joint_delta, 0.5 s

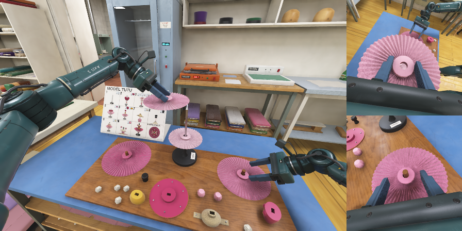R joints 66 43 -78 69 -56 57 -74, 573 -166 62, 13 75 -64, 98 -17 0, 68. L joints 97 45 -78 62 -50 81 -58, 589 209 333, 14 -76 -63, -98 -18 1, 47. Torso joints 392. Base. Camera 116 27 527, 83 27 -49, 30 -95 0

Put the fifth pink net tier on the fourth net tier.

R480453493464490474488500 L512411469488495429544490 T498 B500500500
